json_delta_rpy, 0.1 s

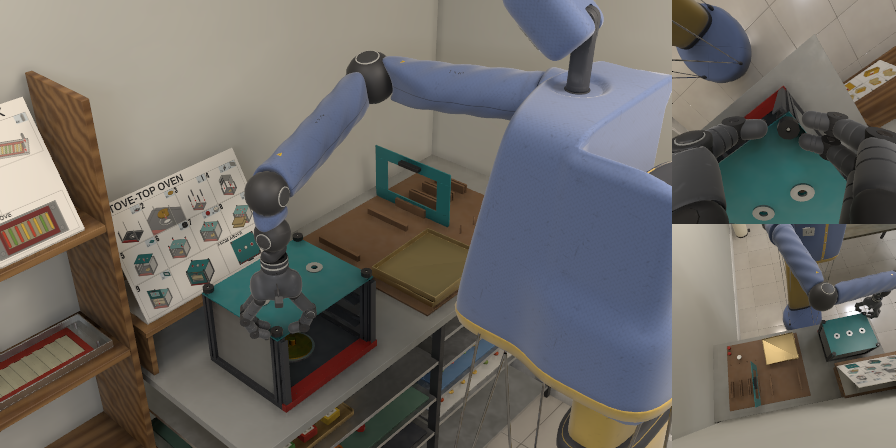R 538 296 224, 0 0 -100, 66 75 0, 39, tips 0 -31 159, 15 30 160, -15 30 160. Base. Camera -582 1253 1440, 59 -60 -54, -72 -69 -2

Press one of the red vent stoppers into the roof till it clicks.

{"arm": {"position": {"x": 0.6, "y": -0.7, "z": 9.9}}}
